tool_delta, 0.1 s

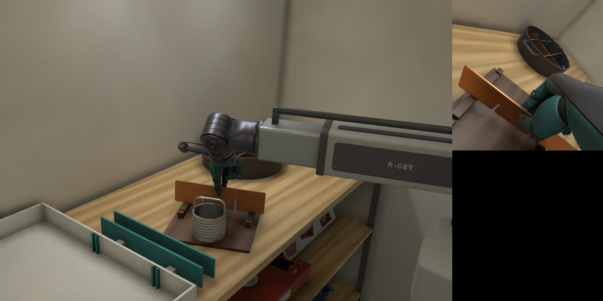R 3 536 1075, 0 100 0, 22 0 98, 0, tips 15 41 121, 23 54 121, 6 54 123, -8 29 70, -16 30 60. Base. Camera 614, 1 37 93, 100 -4 0

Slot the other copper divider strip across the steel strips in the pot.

R499500463500500500500t502516493i499492497m499492496r500499496l500500498 B500500500
